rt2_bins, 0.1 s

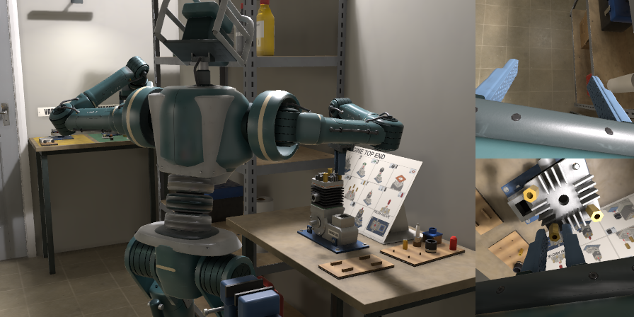R 503 -210 237, 1 0 -100, 73 68 1, 21. L 339 530 422, 46 49 -74, 72 -69 0, 95. Base. Camera -1178 -864 612, 83 52 -18, 53 -85 -1

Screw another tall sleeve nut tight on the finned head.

0 128 128 128 128 128 172 205 128 128 128 128 128 128 35 128 128 128
